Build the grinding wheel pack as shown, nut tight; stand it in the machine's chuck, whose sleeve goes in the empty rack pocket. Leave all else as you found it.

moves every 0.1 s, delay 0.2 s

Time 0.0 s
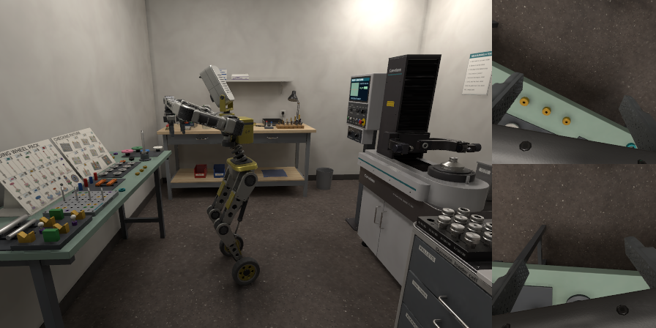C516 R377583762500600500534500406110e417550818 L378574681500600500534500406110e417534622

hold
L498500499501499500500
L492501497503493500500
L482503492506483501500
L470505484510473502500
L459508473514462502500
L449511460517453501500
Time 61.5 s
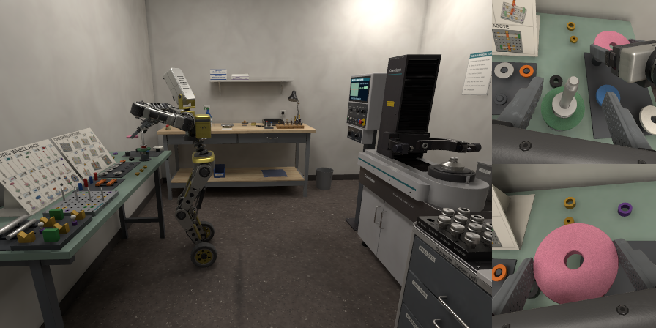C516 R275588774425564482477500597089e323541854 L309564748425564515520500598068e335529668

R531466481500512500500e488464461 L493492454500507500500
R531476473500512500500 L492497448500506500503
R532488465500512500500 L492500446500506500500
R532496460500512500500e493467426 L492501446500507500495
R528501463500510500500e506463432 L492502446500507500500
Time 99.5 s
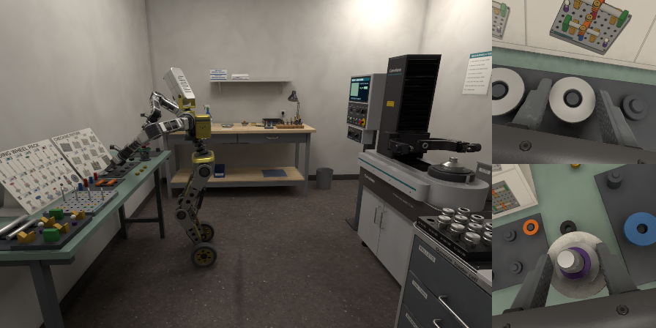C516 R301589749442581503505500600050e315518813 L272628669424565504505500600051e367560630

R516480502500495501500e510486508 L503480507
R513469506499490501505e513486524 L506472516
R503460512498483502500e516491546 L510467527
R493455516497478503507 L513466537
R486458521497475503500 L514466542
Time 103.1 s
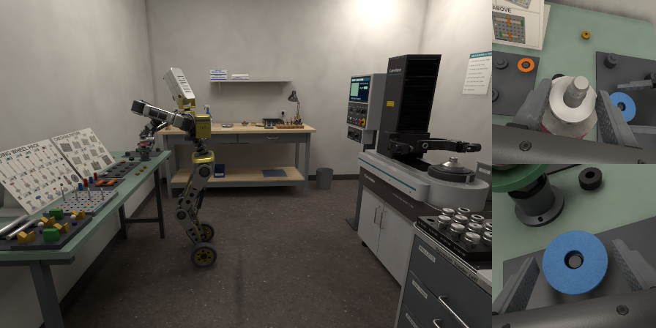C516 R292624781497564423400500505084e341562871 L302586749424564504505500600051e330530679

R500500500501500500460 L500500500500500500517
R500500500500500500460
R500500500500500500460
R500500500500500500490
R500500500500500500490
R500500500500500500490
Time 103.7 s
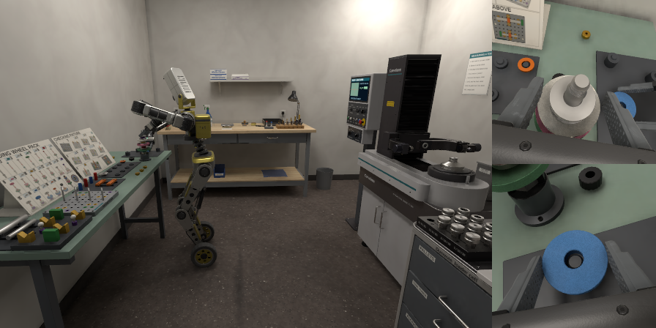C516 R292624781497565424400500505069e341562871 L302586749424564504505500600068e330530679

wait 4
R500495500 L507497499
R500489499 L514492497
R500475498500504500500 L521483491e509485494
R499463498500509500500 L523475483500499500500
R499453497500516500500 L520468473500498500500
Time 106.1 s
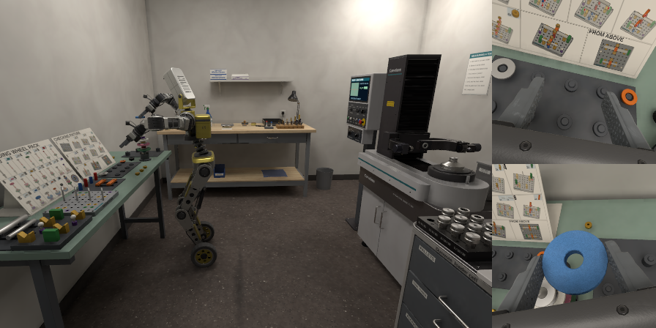C516 R295557765425564483478500598069e328519846 L290596682424564495494500600067e374550627

R516529467500521500500e484485417 L478526456
R514527473499517500500e490496432 L478527456500498500500
R509519483499510500500 L479526457500498500500
R504511493500504499500 L480524460500498501500
R501505499500501499500 L484518470500498501500
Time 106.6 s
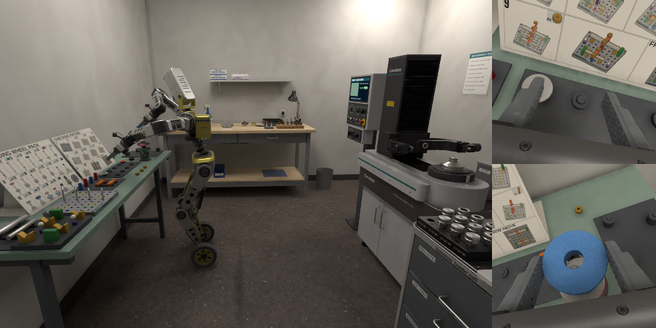C516 R302571750424564509512500599069e320512808 L278611659424565492490501599067e378555625

L489512481
L495505491
L499501497
hold
hold
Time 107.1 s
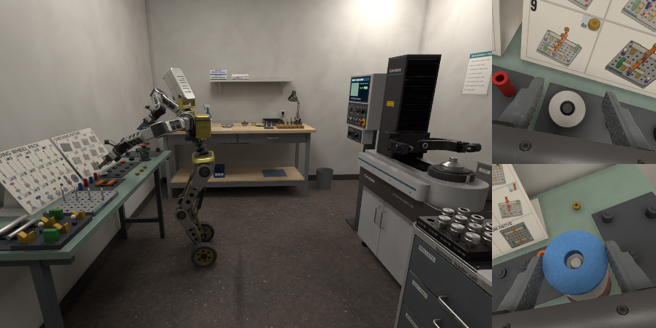C516 R302573750424565510513500599069e319512807 L273616649424564491488500599067e377557626

hold
R500502500 L499506500
R499506500 L499513500
R499513500 L500521501
R499519500 L500524501e491506503
R500523499499500500500 L500520500e492505503
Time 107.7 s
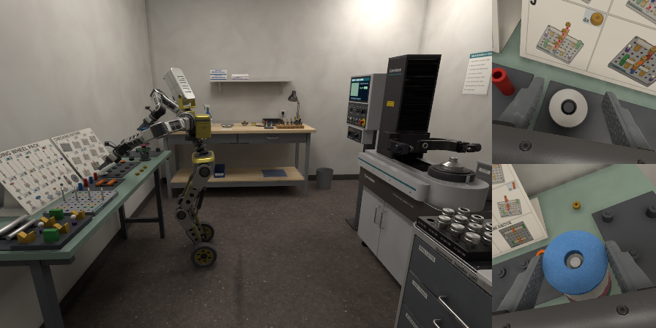C516 R302575750424565510513500599069e318514806 L273621649424564491488500599067e375559626

R500522500 L500513500500499500500
R500515500 L500507500
R500508500
hold
R500501500
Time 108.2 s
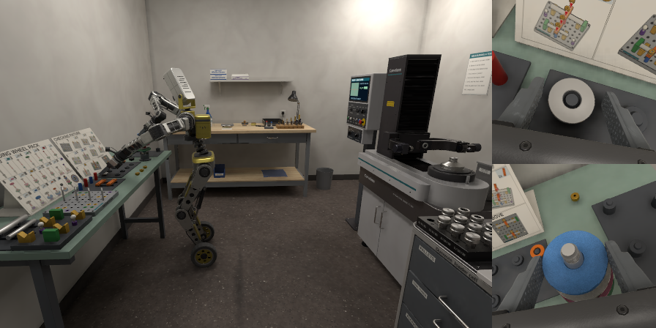C516 R302585749424565510513501599069e316518803 L273628649424564490487500599067e373561627

R500500500500500500517 L501500500500500500460
L500500500500500500460
L500500500500500500460
L500500500500500500490
L500500500500500500490
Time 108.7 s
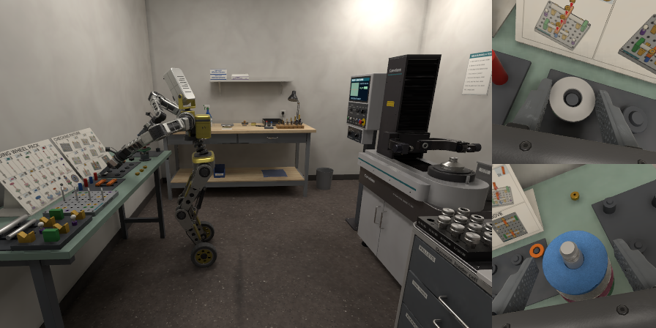C516 R302585749424565509513501599086e315518803 L273628649424564490487500599050e373561627

L500500500500500500490
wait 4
R507497499 L500495500
R513492500 L500489501
R514483505500498500500 L502481508500501500500
R509476512500495500500 L505473517
R497471523500492500500 L508469530500501500500
R485468532500489500500 L511469540500502500500
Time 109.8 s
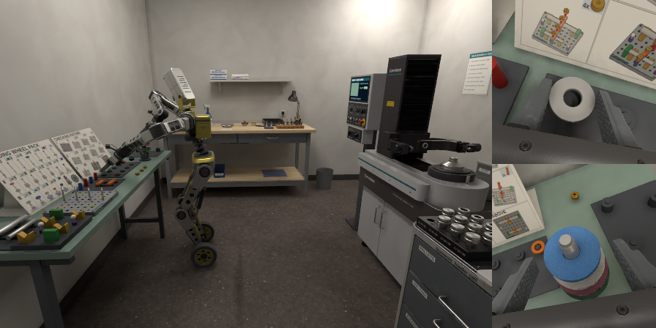C516 R307577753424565506508501600086e318515807 L274619654424564491488500599050e375558626

R479469536500487500500e519504580 L512470545500503500500e493489502
R477472538500487501500e525513580 L512471546e488487504
R475480540501488501500 L512471546500502500500
R474490543501488500500 L512471547500503500500
R473497546500487500500 L512471547
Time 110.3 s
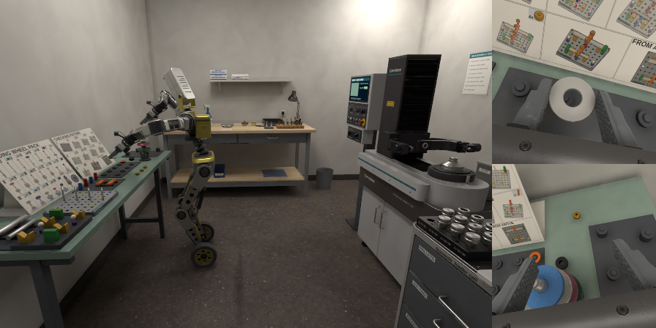C516 R295563773424565489485500599086e328519847 L281603678423564494493501600050e371553628

R473499546500487501500 L513470546500502500500e475483513
R475500543500489501500 L513470546500503500500e473481517
R478500537501490500500 L512471546500503500500e472479519
R486500524501493500500 L512471546501502499500e470478525
R493500512 L512470546501502500500e471476528
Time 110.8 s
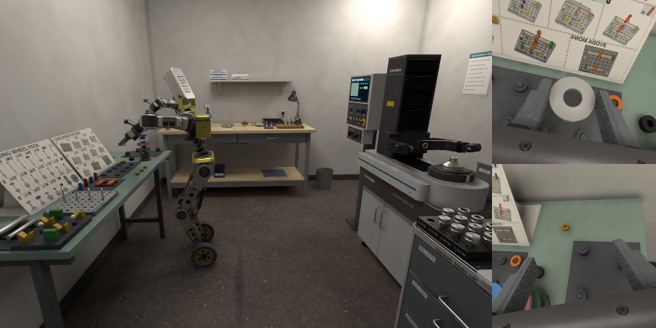C516 R283563793428564474466500594086e348542873 L288588700423564497497501600050e357544636

R498500504500499501500 L513470546500503500500e473475531
L513471546500503500500e475475533
R500500501 L513475548500502500500e475476538
L513479549500502500500e476478542
L514487550500503500500e478482546
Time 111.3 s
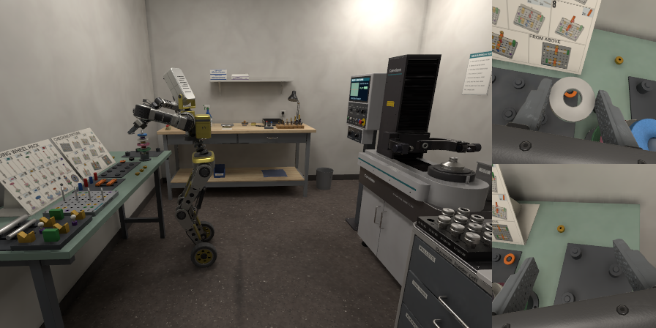C516 R282563796429564472463500593086e351545875 L296572728423564501501500600050e343531653

L514495550e479487547
L512502542500502500500e483493542
L508505531500502500500e489497530
R500500499 L504505516
L501503505
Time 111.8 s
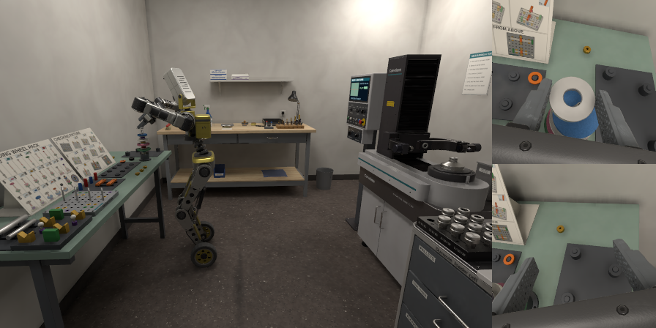C516 R282562797428564472463500593086e351545875 L302571748423564503504501600050e334525676

hold
hold
hold
L500503500
L500507500
L500513500
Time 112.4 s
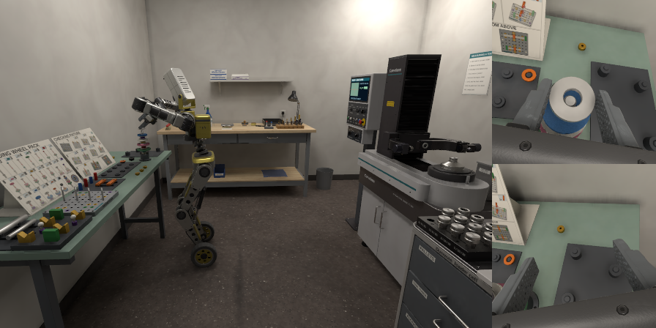C516 R282562796428564472463500593086e351545875 L302572750423564503505500600050e333525677

L500517500
L500518500
L501515500
L500509499
L500504500500500500518
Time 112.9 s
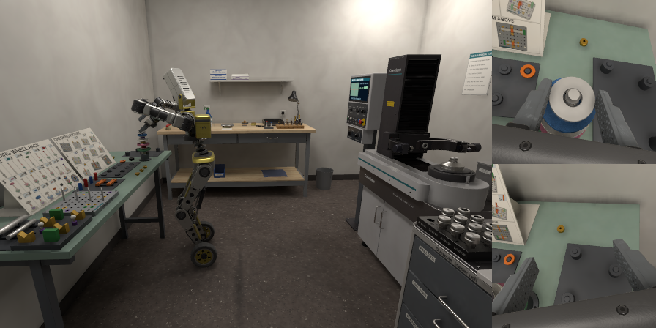C516 R282562796428564472463500593086e351545875 L302579749423564503505500600050e331529678

L500502500
hold
hold
hold
hold
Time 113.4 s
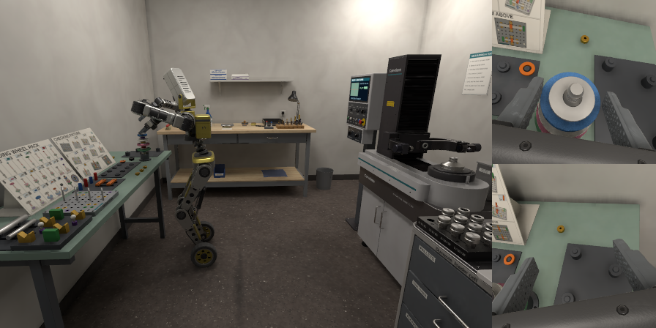C516 R282562796428564472463500593086e351545875 L302581749423564503505500600068e331530678

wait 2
L506496499
L512491498
L511484494500502500500
L503479489500504500503
L485476482500506500500
L471478478500507500491e518501459
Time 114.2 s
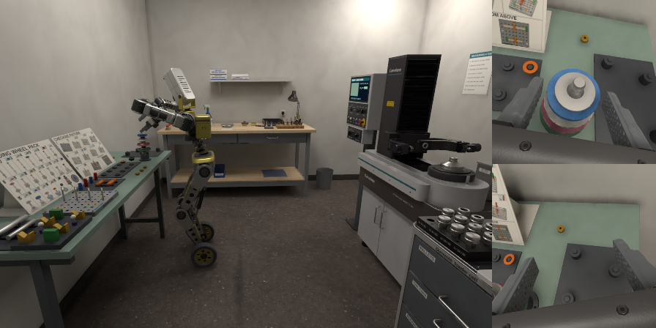C516 R282562796428564472463500593086e351545875 L305575747423564506508500600069e333527674

L466491477500508500500e517508461
L468508480500509500484
L472528483500509500500
L476542484500509500500
L478548485501509500500
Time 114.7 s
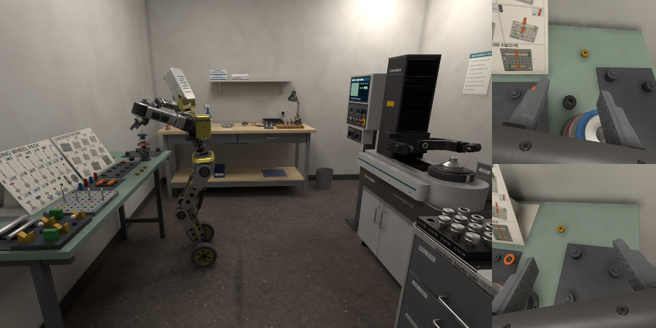C516 R282562796428564472463500593086e351545875 L288577735426565518524501597055e340534656

L478548486501508501500e506531483
L478549486500508501500e506528486
L478548486500509500503e505527491
L479548486500509500500e505526492
L480545487500508500500e503522495
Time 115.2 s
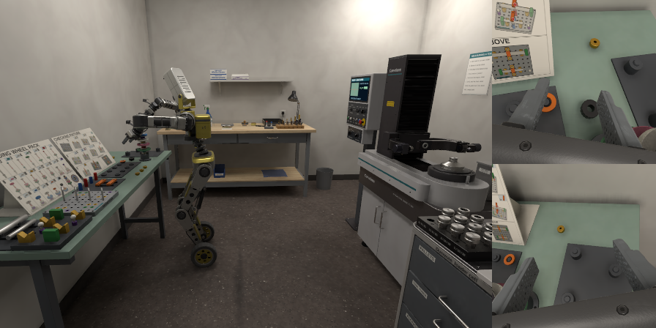C516 R282562796428564472463500593086e351545875 L277601729429564529538500593055e343551647

L485534490500506500496e502517498
L490522493500504500500e501511499
L495510496e500503500
hold
L500499501
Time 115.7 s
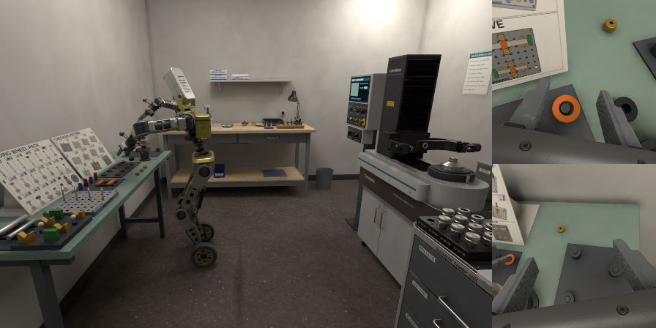C516 R282563796429564472463500593086e351545875 L270617724432564536547500588054e344559646

hold
hold
hold
L500506500
L500513500
L500520501
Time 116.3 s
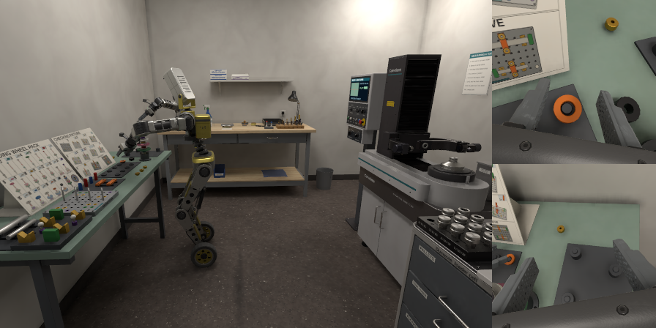C516 R282562796428564472463500593086e351545875 L270617724432564536547500588054e343559646

L500524501
L500521500
L500513500
L500506500
hold
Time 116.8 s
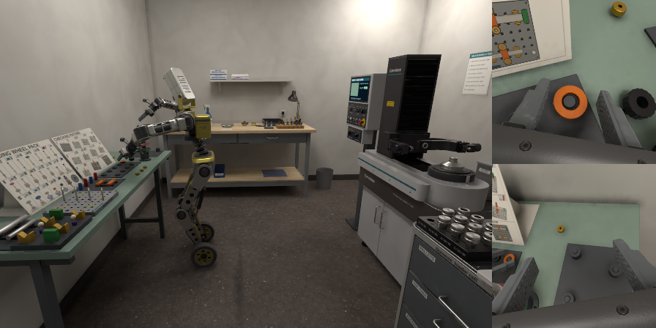C516 R282562796428564472463500593086e351545875 L270627724432564536547500588054e343567647

hold
L500500500500500500460
L500500500500500500460
L500500500500500500460
L500500500500500500490
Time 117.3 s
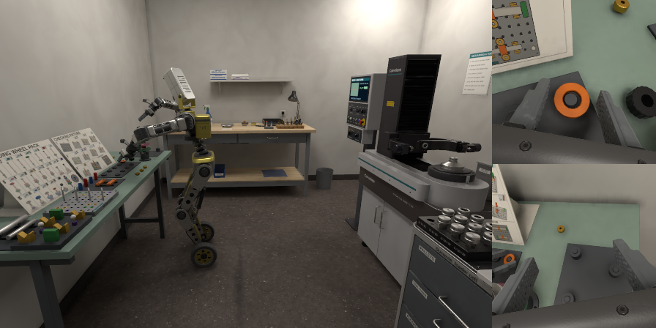C516 R282562796428564472463500593086e351545875 L270628724432564535547500588039e343567647

L500500500500500500490
L500500500500500500490
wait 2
L501496500
L501489500e499489499
L504477502500499500500e500483497
L508466504500497500500e500481498
L514457507500494500500e501479497
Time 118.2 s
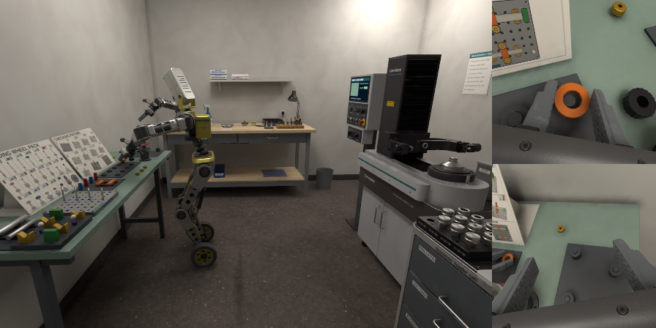C516 R282563796428564472463500593086e351545875 L272621725432564535546500589038e343563647

Re500500500 L519453509500492500500e499477501
L522451511500491500500e497475503
L523451512500490500500e494475508
L523451512500490500500e493472511
L523452512500491499500e493470514
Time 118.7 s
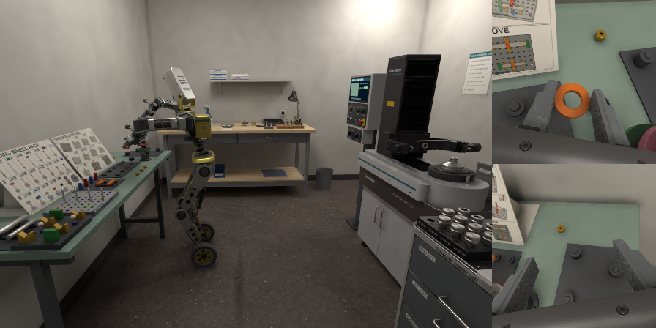C516 R282562796428564472463500593086e351545875 L282596730427564524531500595038e343551647

L523451512500491500500e493468518
L523452513500490500500e493466521
L523461519500490500500e489468529
L523471527500491500500e486470539
L520486533500492500500
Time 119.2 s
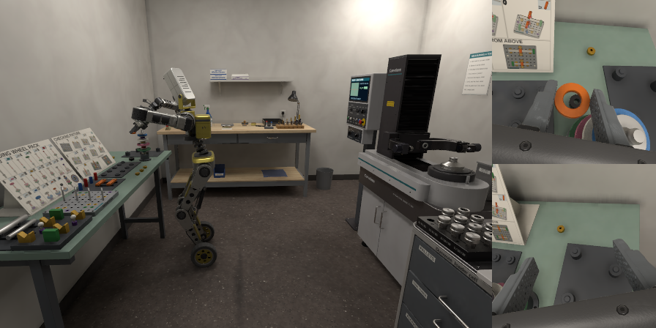C516 R282562796428564472463500593086e351545875 L295572738424564511514500599038e339534657

L517498533500493500500
L511504524500495500500
L506504512
L502503503
hold
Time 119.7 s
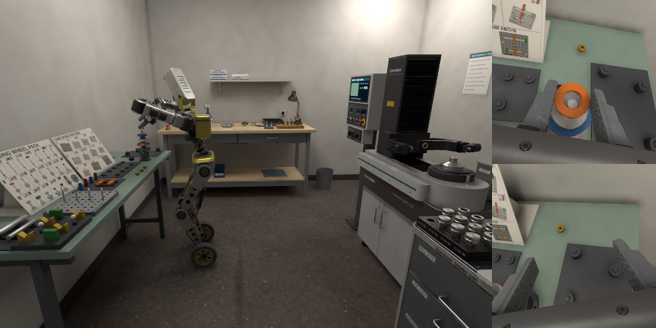C516 R282562796428564472463500593086e351545875 L302571749423564504505500600038e332528676

hold
hold
L499503500
L499506500
L499512500
L500517500500500499500
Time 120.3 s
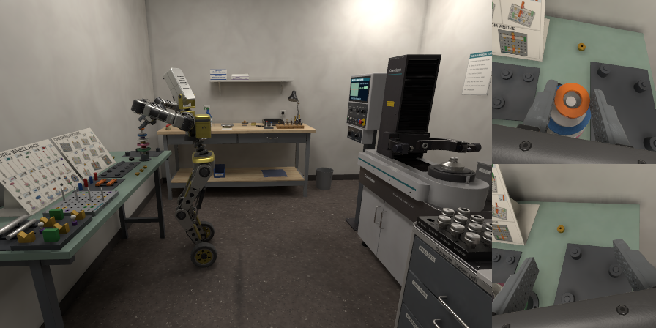C516 R282562796428564472463500593086e351545875 L301573749423564504506500600038e332529676

L500516500
L500511500
L500506500
L500503500500500500518
hold
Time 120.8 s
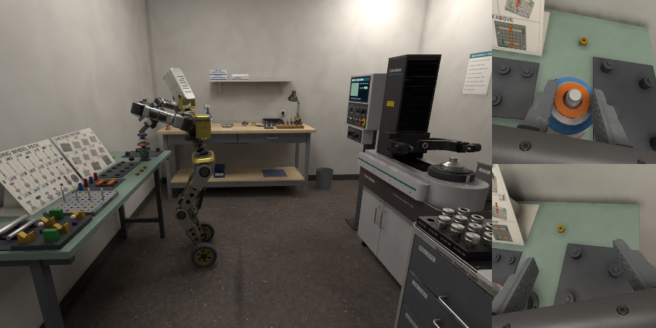C516 R282562796428564472463500593086e351545875 L301579749424565504505500600038e330532677

hold
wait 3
L500493500499502500500
L499485501497504499500
L496479501495510498500
L494478501493515497500
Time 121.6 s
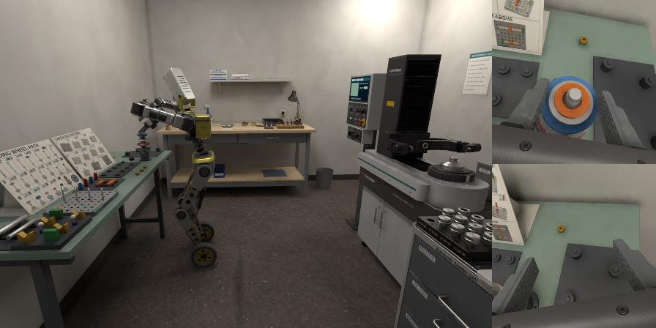C516 R282562796428564472463500593086e351545875 L301578749424565505507501600056e331531676

L490483500490521497500
L488490501488525496500
L486493501488527495500e508501482
L486494500488528495503e507501485
L487496500487528496500
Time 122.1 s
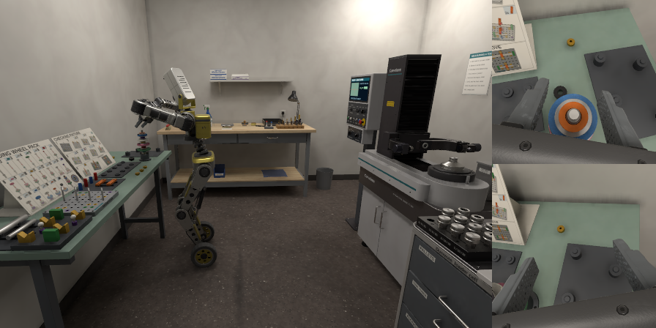C516 R282562796428564472463500593086e351545875 L297569750432571518541516590056e335529667

L487499500487528496495
L487502499487528495500
L487505498487528495500
L487506499487528496500
L487507498486528496500
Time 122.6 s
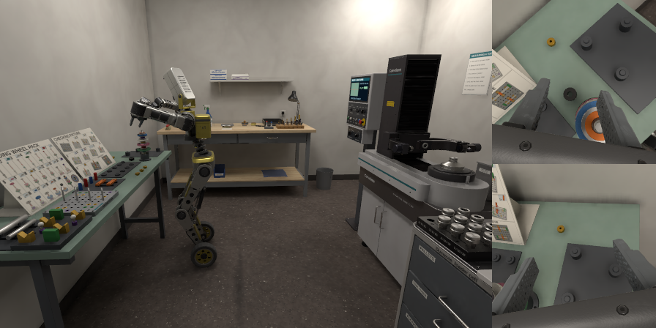C516 R282562796428564472463500593086e351545875 L289568750452583530581527552055e335532665

L487507498486528496500
L487507497487528495500
L487507497487528495500
L487507497487529496500
L489511497487529496500
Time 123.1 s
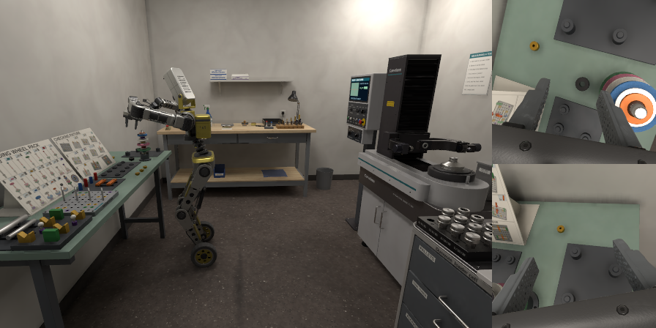C516 R282562796428564472463500593086e351545875 L282572749478594527597525493055e330535673

L491517496487528496500
L496526496487527496500
L500533497487527496500
L501538497488525496500
L501540497490521497500
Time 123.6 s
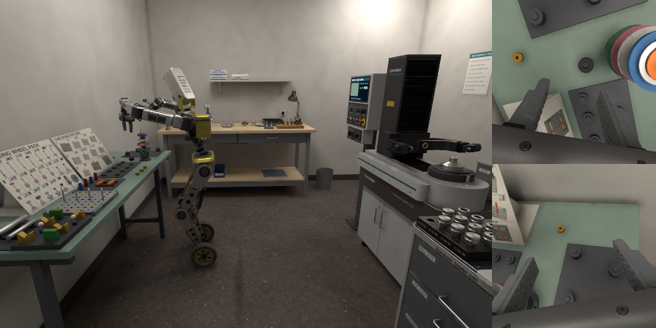C516 R282562796428564472463500593086e351545875 L278583747496599510581509442055e326540686

L501542498493514498500
L500543499496507499500
L500544500499502500500
L500543500
L500537499
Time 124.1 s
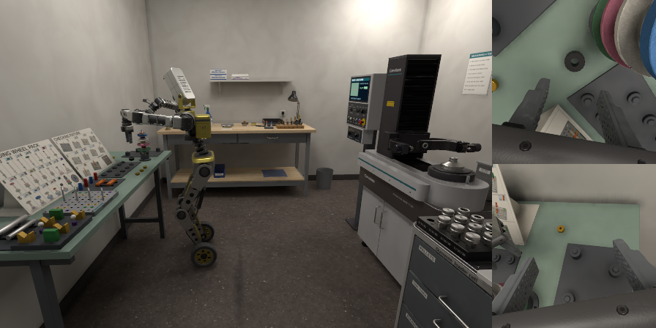C516 R282562796428564472463500593086e351545875 L279606746501600499565499424055e324550690

L500528500
L500515500
L500505501
hold
hold
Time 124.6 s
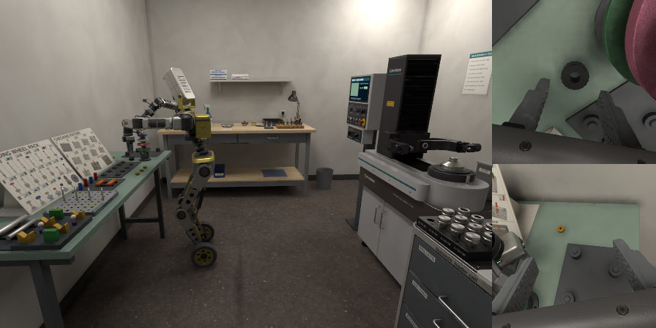C516 R282562796428564472463500593086e351545875 L279618746500600500566500425055e323556690

L501505499
L501512499
L501522499
L500527499
L500527499
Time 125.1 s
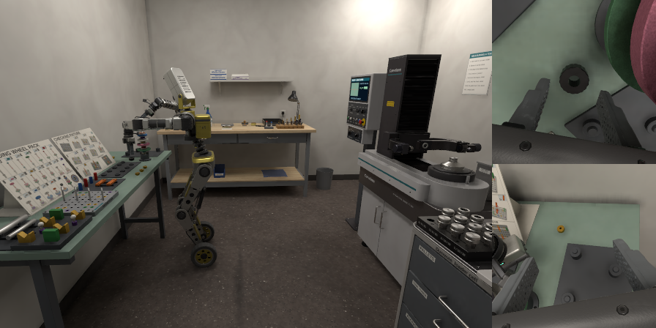C516 R282562796428564472463500593086e351545875 L279625746500600500566500425055e323559690

L500522500
L500514500
L500506500
hold
hold
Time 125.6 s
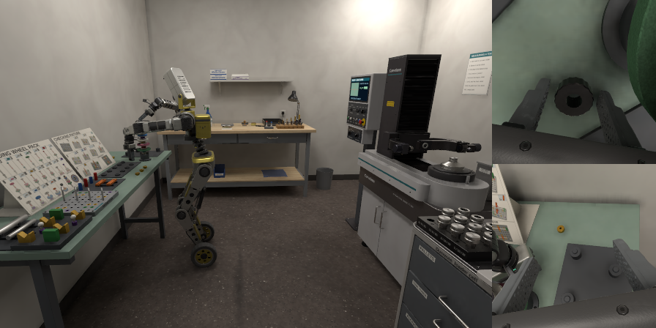C516 R282562796428564472463500593086e351545875 L279633746500600500566500425055e324564691

L500500500500500500460
L500500500500500500460
L500500500500500500460
L500500500500500500490
L500500500500500500490
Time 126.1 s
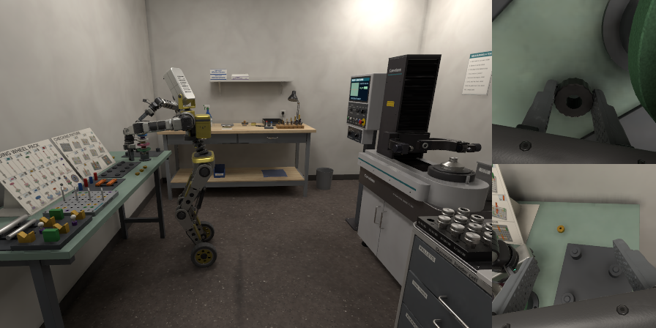C516 R282562796428564472463500593086e351545875 L279633746500600500566500425039e324564691

L500500500500500500490
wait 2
L500495500
L500490500
L500479500
L500470500
L500461500
L500456500
L500451500
